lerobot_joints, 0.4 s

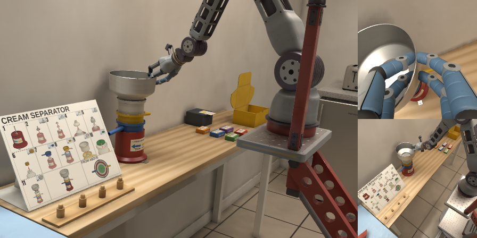R joints 8 28 127 1 -28 105, 781 -84 337, 78 -11 -61, -30 -93 -22, 0, tips 18 -10 146, 18 4 146, -18 6 145, -18 -8 146. Torso joints 582. Base. Camera -212 1382 624, 49 -84 -25, -85 -52 8
{"j1.pos": 7.5, "j2.pos": 28.2, "j3.pos": 127.5, "j4.pos": 1.2, "j5.pos": -27.8, "j6.pos": 105.3, "grip.pos": 0, "thumb_x.pos": 18.0, "thumb_y.pos": -9.7, "thumb_z.pos": 145.8, "index_x.pos": 18.4, "index_y.pos": 4.2, "index_z.pos": 145.6, "middle_x.pos": -18.4, "middle_y.pos": 6.4, "middle_z.pos": 145.3, "ring_x.pos": -18.4, "ring_y.pos": -7.6, "ring_z.pos": 146.1, "t1.pos": 581.9, "forward.pos": 0.0, "left.pos": 0.0, "turn_left.pos": 0.0}

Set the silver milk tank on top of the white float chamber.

{"j1.pos": 7.6, "j2.pos": 28.2, "j3.pos": 127.5, "j4.pos": 0.7, "j5.pos": -27.9, "j6.pos": 105.9, "grip.pos": 10, "thumb_x.pos": 18.0, "thumb_y.pos": -18.7, "thumb_z.pos": 145.7, "index_x.pos": 18.4, "index_y.pos": 15.7, "index_z.pos": 145.7, "middle_x.pos": -18.4, "middle_y.pos": 17.0, "middle_z.pos": 145.6, "ring_x.pos": -18.4, "ring_y.pos": -17.4, "ring_z.pos": 146.2, "t1.pos": 581.9, "forward.pos": 0.0, "left.pos": -0.1, "turn_left.pos": 0.0}
